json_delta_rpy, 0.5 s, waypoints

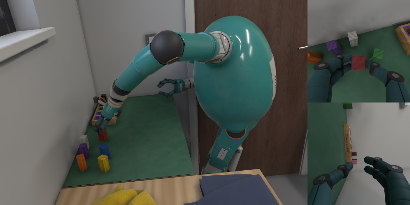R 367 -29 888, 75 66 2, -2 -1 100, 23, tips 0 -20 146, 12 19 147, -12 20 147. L 437 470 901, 55 5 -83, 10 -99 1, 23, tips 0 20 145, 12 -20 146, -12 -21 146. Base. Camera -184 1209 1415, 40 -82 -41, -91 -40 -10

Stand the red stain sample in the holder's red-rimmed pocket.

{"right": {"position": {"x": -0.1, "y": -0.1, "z": -0.2}, "thumb": {"thumb_x": 0.0, "thumb_y": -0.6, "thumb_z": 0.6}, "index": {"index_x": 0.0, "index_y": 0.4, "index_z": 0.2}, "middle": {"middle_x": 0.0, "middle_y": 0.3, "middle_z": 0.0}}, "left": {"position": {"x": 32.8, "y": -67.1, "z": 29.7}, "rotation": {"roll": -0.1, "pitch": 0.5, "yaw": 3.6}, "grip": 0.07, "thumb": {"thumb_x": 0.0, "thumb_y": -12.3, "thumb_z": -4.2}, "index": {"index_x": 0.0, "index_y": 10.1, "index_z": -3.3}, "middle": {"middle_x": 0.0, "middle_y": 9.7, "middle_z": -3.2}}, "base": {"forward": -0.3, "left": 0.1, "turn_left": 0.0}}
